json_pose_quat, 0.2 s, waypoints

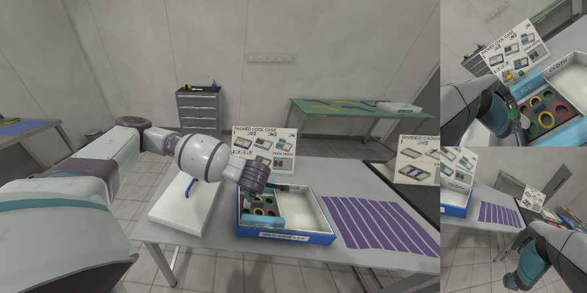R 460 -424 232, 1 0 -100, 100 0 1, 60, tips 22 18 153, 30 98 155, 6 98 155. L 558 220 167, 0 1 -100, -84 -55 -1, 24, tips 22 -34 153, 30 -79 154, 6 -80 154. Base. Head 39 34. Camera 150 56 699, 65 52 -56, 63 -78 0
{"right": {"position": [0.460, -0.424, 0.232], "rotation": [0.001, 0.707, 0.707, 0.003], "gripper": 0.060, "thumb": [0.022, 0.018, 0.153], "index": [0.030, 0.098, 0.155], "middle": [0.006, 0.098, 0.155]}, "left": {"position": [0.558, 0.220, 0.167], "rotation": [0.004, -0.880, 0.476, 0.000], "gripper": 0.024, "thumb": [0.022, -0.034, 0.153], "index": [0.030, -0.079, 0.154], "middle": [0.006, -0.080, 0.154]}, "base": [0.000, 0.000, 0.000], "head": [0.678, 0.589]}

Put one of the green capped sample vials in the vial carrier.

{"right": {"position": [0.460, -0.424, 0.231], "rotation": [0.000, 0.708, 0.707, 0.000], "index": [0.030, 0.099, 0.155], "middle": [0.006, 0.099, 0.154]}, "left": {"position": [0.558, 0.219, 0.141], "rotation": [0.000, -0.880, 0.475, 0.001], "gripper": 0.011, "thumb": [0.022, -0.045, 0.151], "index": [0.030, -0.073, 0.152], "middle": [0.006, -0.076, 0.153]}}
